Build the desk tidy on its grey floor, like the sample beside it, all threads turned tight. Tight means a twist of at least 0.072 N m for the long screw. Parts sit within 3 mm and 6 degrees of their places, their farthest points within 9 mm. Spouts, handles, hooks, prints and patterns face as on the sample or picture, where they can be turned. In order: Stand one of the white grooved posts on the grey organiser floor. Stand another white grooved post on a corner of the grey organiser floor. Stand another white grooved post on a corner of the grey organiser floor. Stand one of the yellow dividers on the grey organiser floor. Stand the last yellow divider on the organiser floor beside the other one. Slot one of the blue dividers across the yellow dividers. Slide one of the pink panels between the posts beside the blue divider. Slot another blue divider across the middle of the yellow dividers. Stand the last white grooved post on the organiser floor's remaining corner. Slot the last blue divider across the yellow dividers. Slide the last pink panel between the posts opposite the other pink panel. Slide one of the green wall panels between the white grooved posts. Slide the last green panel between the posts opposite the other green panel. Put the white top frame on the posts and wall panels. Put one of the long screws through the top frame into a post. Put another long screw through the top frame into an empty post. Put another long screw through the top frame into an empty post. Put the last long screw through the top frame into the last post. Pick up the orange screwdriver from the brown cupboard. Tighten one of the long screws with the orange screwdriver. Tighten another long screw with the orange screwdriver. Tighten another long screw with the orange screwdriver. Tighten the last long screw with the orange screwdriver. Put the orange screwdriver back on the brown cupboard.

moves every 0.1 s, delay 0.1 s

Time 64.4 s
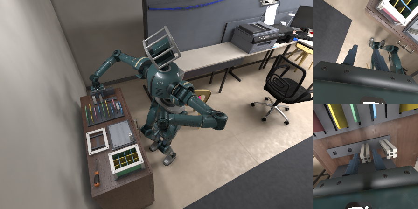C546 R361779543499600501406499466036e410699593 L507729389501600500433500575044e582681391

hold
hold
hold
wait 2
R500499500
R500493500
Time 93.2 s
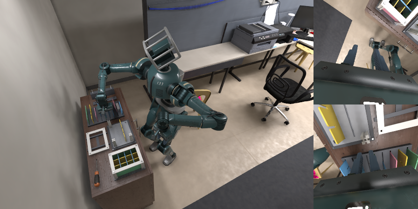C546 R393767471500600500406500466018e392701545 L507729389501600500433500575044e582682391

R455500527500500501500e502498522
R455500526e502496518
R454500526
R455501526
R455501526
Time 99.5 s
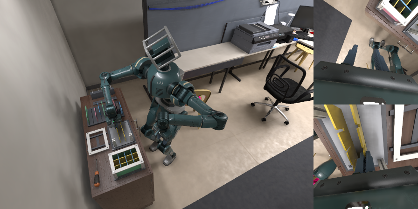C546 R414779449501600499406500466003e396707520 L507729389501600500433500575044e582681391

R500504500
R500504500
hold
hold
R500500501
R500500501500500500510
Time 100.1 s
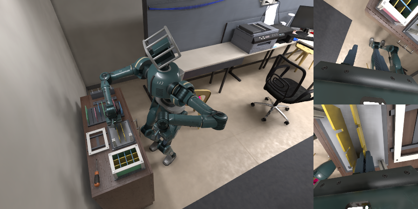C546 R414780449500600499406500466003e397708519 L507729389501600500433500575044e582681391

R500500500500500500506
hold
hold
hold
hold
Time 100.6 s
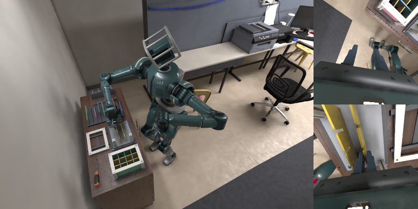C546 R414780449500600499406500466008e396708519 L507729389501600500433500575044e582681391

hold
hold
R500500500500500500506
hold
hold
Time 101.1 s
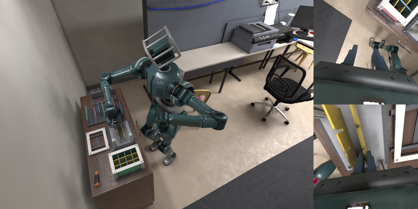C546 R414780449500600499406500466011e396708519 L507729389501600500433500575044e582681391

hold
hold
hold
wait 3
R500493500e499493500
R500486500
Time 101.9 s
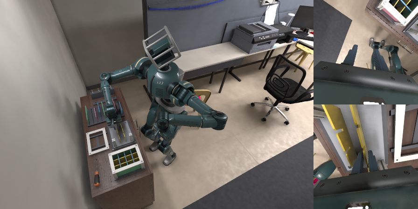C546 R414780449500600499406500466014e396708519 L507729389501600500433500575044e582681391

R499478501
R499474504500501500504
R498477516
R499485530
R497493541
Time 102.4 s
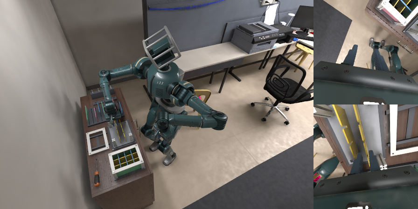C546 R414769452500600499406500466018e395702523 L507730389501600500433500575044e582681391

R497498547
R497500551e496495547
R497500551
R497500551
R497501550501499500500
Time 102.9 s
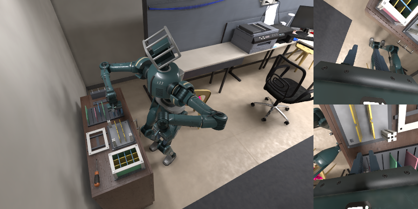C546 R413767477500600498406499466018e392700548 L507730389501600500433500574044e582681391

R497501550
R497502549
R497506545
R498511539
R499514525
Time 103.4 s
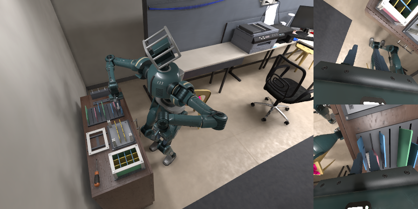C546 R412769503500600499406499466018e399700576 L507729389501600500433500575044e582681391

R499514510
R499508502
R500503500
hold
hold
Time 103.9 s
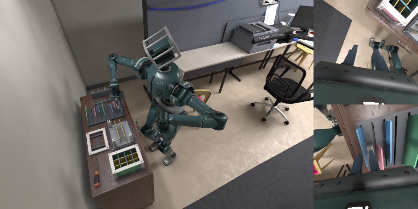C546 R412774510500600499406499465018e403701582 L507729389501600500433500574044e582681391

R502505500
R504510501500500501500
R503515501
R501517500
R498516499
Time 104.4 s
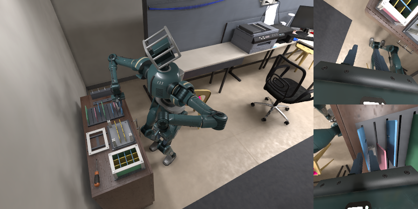C546 R413779510499600500406499465018e402702581 L507729389501600500433500575044e582681391

R496511498
R497506499
hold
hold
R500500500500500500482
hold
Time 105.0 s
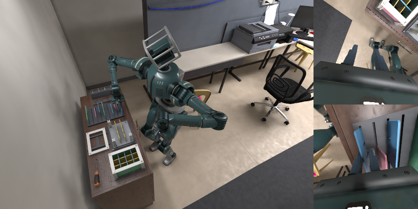C546 R412783510499600500406499465018e402704580 L507729389501600500433500575044e582681391

hold
hold
hold
hold
R500498500
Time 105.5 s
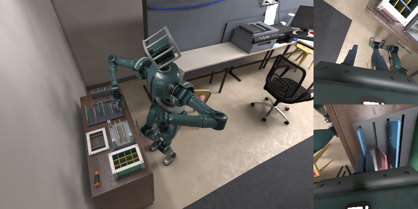C546 R412783510499600500406499465003e401704580 L507729389501600500433500575044e582681391

R500492500e500495499
R500483500
R500468500
R500456499
R500453497500502500500
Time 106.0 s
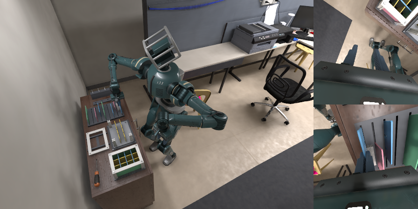C546 R412773510499600499406499466003e402701581 L507729389501600500433500575044e582681391

R501457494501504500500
R503469485501509500500
R505481476500514500500
R506490470500518500500e485493467
R507495469500519499500e486493465
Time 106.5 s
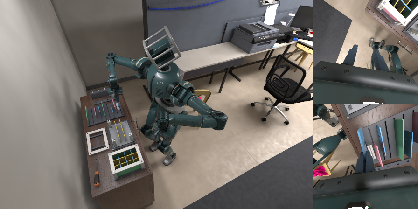C546 R413755502499600499402499481003e400697576 L507729389501600500433500574044e582681391

R506498468500519500500
R506500467499520500500
R507501468499520500500
R507500468499520500500
R506500468500519500500
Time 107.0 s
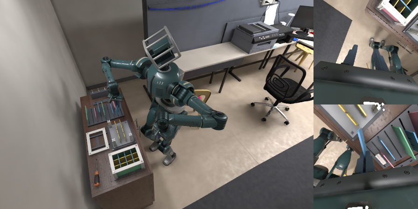C546 R417755484500600499402500518003e393695556 L507729389501600500433500575044e582681391

R506500468500519500500
R507500468500519500500
R507500468499519500500
R507500468499520500500e503498468
R506500468499520500500e505495468
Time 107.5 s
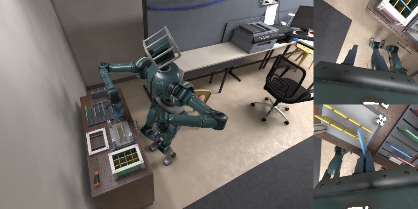C546 R420755467500600499414500551003e392695537 L507729389501600500433500575044e582681391

R506500468500519500500e506498468
R506499468500519500500
R507499468500519500500
R507500468499519500500
R506501468499519500500
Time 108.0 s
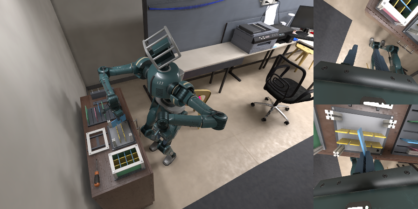C546 R422754451500600500436500577003e396694520 L507729389501600500433500575044e582681391

R506502469499519500500
R506506473500517500500
R505510478500513500500
R502513488500508500500
R500514496
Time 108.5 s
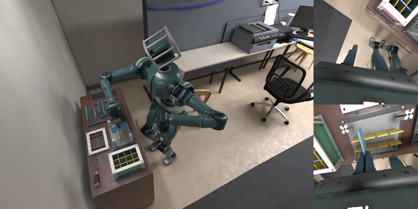C546 R425758435501600500465500593003e402697506 L507729389501600500433500575044e582681391

R500510499
hold
hold
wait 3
R500502501499500501500
R501505501e500497499
